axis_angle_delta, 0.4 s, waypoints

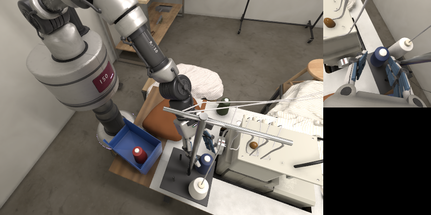R 691 -212 243, 50 -34 -80, -57 -83 0, 65. Camera 667 -420 810, -26 50 -83, 93 36 -8

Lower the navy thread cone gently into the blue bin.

position: 1.7 -1.7 -1.8; rotation: 0.20 -0.83 -0.52 0.3
